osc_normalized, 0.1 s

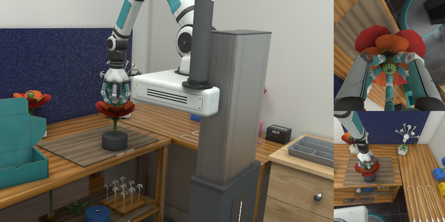R 510 -91 224, 0 0 -100, 0 100 0, 39, tips 0 -28 147, 26 -8 146, 16 22 147, -16 22 147, -26 -8 146. Camera -601 1117 641, 55 -79 -26, -81 -58 6

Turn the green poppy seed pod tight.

[0.000, 0.000, 0.000, 0.000, 0.001, 0.309, 0.51, 0.000, 0.000, 0.000, 0.000, 0.000, 0.000, 0.000, 0.000, 0.000, 0.000, 0.000, 0.000, 0.000, 0.000, 0.000]
